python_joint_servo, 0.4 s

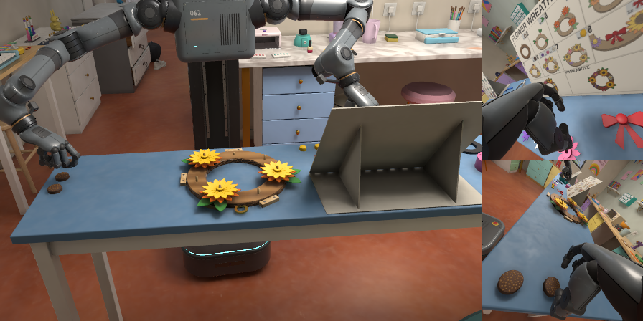R joints 15 74 -15 76 112 -75 -78, 502 -501 38, 1 0 -100, 40 91 0, 25, tips 17 18 108, 27 75 109, 6 44 75, -13 40 67. L joints 22 90 -46 125 36 -68 94, 524 378 87, 0 0 -100, -82 -58 0, 12, tips 17 -26 107, 26 -66 109, 6 -43 75, -13 -41 67. Torso joints 612. Base. Camera 1541 -133 603, -86 13 -49, 16 99 -2
right.servo_j([0.257, 1.291, -0.265, 1.329, 1.947, -1.309, -1.353])
right.gripper.move(0.025)
right.move_thumb(0.017, 0.018, 0.108)
right.move_index(0.027, 0.075, 0.109)
right.move_middle(0.006, 0.044, 0.075)
right.move_ring(-0.013, 0.040, 0.067)
left.servo_j([0.391, 1.564, -0.797, 2.184, 0.634, -1.179, 1.647])
left.gripper.move(0.012)
left.move_thumb(0.017, -0.026, 0.107)
left.move_index(0.026, -0.066, 0.109)
left.move_middle(0.006, -0.043, 0.075)
left.move_ring(-0.013, -0.041, 0.067)
torso.move(0.612)
base.move(0.000, 0.000, 0.000)

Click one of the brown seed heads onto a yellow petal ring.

right.servo_j([0.280, 1.272, -0.279, 1.280, 1.935, -1.338, -1.394])
right.move_thumb(0.018, 0.017, 0.108)
left.servo_j([0.391, 1.563, -0.798, 2.184, 0.634, -1.180, 1.647])
left.move_middle(0.006, -0.044, 0.074)
